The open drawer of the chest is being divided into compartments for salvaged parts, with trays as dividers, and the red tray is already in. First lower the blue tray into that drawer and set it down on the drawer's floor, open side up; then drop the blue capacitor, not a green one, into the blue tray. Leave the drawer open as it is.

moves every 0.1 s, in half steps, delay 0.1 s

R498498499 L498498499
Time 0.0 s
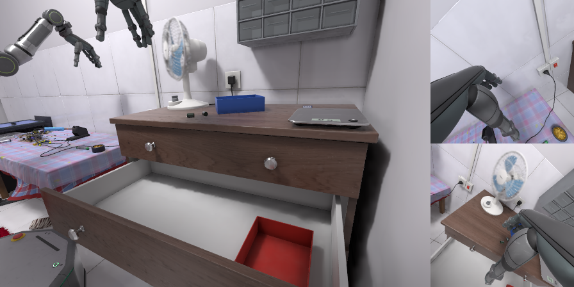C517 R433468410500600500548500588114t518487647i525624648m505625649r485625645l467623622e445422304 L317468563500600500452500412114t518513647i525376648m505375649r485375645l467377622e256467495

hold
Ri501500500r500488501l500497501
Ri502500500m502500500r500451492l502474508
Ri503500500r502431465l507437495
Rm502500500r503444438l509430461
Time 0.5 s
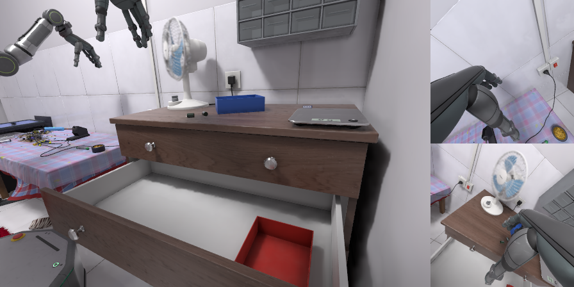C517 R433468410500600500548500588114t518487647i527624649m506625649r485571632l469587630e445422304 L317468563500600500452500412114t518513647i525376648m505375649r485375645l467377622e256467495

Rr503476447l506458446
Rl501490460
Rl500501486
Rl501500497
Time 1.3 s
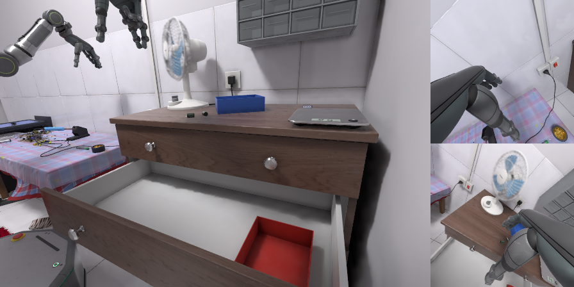C517 R433470410500600500548500588114t518487647i528624648m507625649r488548578l475545573e444424304 L317470563500600500452500412114t518513647i525376648m505375649r485375645l467377622e256469495

R498552499l500501499e497564503 L498552501e502552499
R498560499l500501499e492578502 L498560501e501556496
R498560499e492578502 L498562499e500556494
R498554499l500500499e495570503 L498556499e501554496
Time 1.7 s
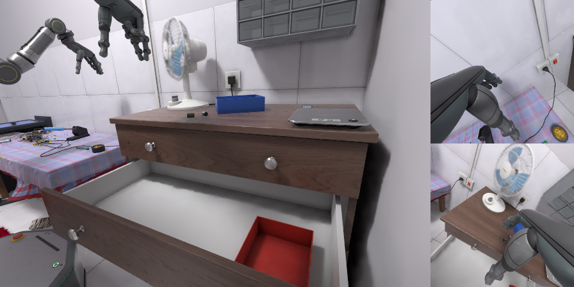C517 R433480410500600500548500588114t518487647i528624648m507625649r488548578l475546572e443435304 L317480563500600500452500412114t518513647i525376648m505375649r485375645l467377622e256478494

R498546499e499556504 L496548499e502550499
R498546499e501554504 L496546499e501548502
R498546499e501554504 L498546499e501550502
R498548499e501556504 L498548501e502550501
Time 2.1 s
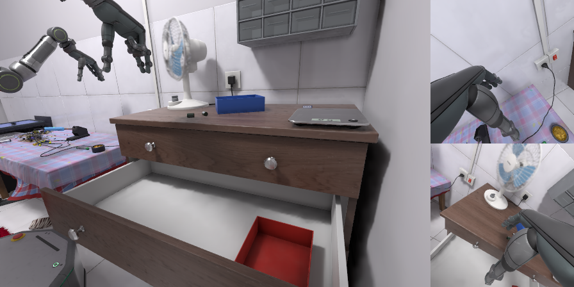C517 R433489410500600500548500588114t518487647i528624648m507625649r488548578l474546571e443445304 L317489563500600500452500412114t518513647i525376648m505375649r485375645l467377622e256487494

R498546499e501554504 L498548501e502550501
R498548499e499558502 L498550499e502550499
R498546499e499554502 L498548499e502548499
R498544499e501554502 L498546499e502548501
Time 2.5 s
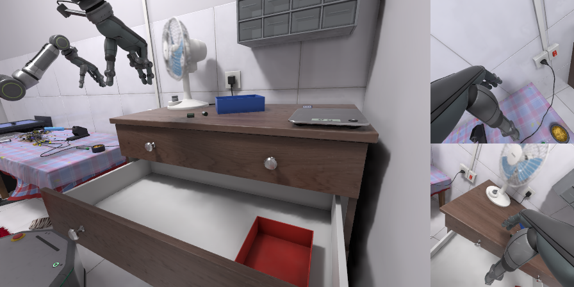C517 R433498410500600500548500588114t518487647i528624648m507625649r488548578l474546571e443453304 L317498563500600500452500412114t518513647i525376648m505375649r485375645l467377622e256496494

R498544499e501552504 L498544499e502548501
R498544499e503550503 L498544499e501548504
R498538499e507536504 L498538501e502544508
R498524499e507524504 L498524501e502532508
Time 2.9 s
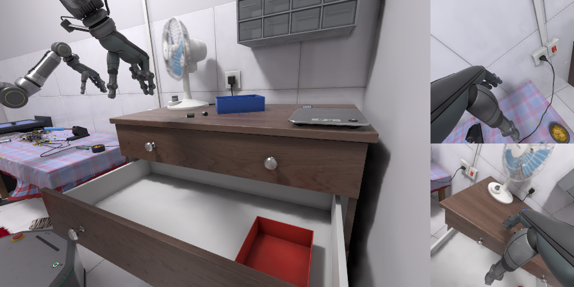C517 R433506410500600500548500588114t518487647i528624648m507625649r488548578l474546571e444461304 L317506563500600500452500412114t518513647i525376648m505375649r485375645l467377622e256505495

hold
hold
hold
hold
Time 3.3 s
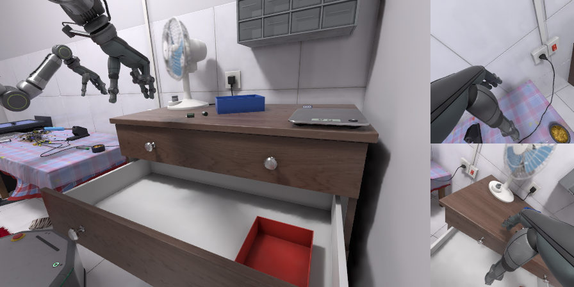C517 R433508410500600500548500588114t518487647i528624648m507625649r488548578l474546571e445461304 L317507563500600500452500412114t518513647i525376648m505375649r485375645l467377622e256507495

L498502499
hold
R507498502502498499500t500503501i500495501m500497500
R527496507504494499500t500506501i500491501m500494500
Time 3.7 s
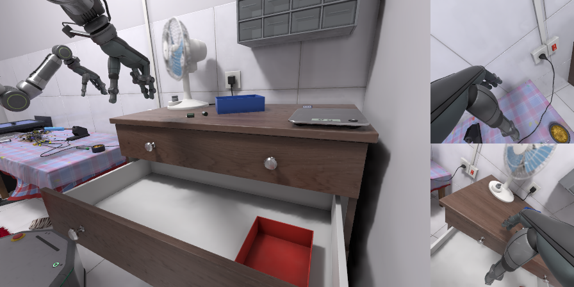C517 R434508410500600500548500588114t518488647i528622649m507624649r488548578l474546571e445461304 L317508563500600500452500412114t518513647i525376648m505375649r485375645l467377622e256507495

R556496516506490498500t500509501i500490500m500491500
R585494525508486498500t500510500i500490500m500490500
R606492532510482497500t500510500i500491500m500490500
R619490535512480497500t500510500i500490500m500490500
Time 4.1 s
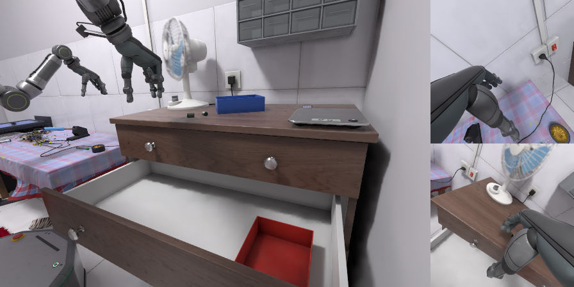C517 R447507415500600503540497592091t518501648i528608649m507611649r488548578l474546571e447451303 L317508563500600500452500412114t518513647i525376648m505375649r485375645l467377622e256507495

R624490538514478496500t500510500i500490500m500490500
R626490539514478496500t500510500i500490500m500489500
R628492539514478496500t500510500i500490500m500489500
R629492541515478496500t500510500i500489500m500489500
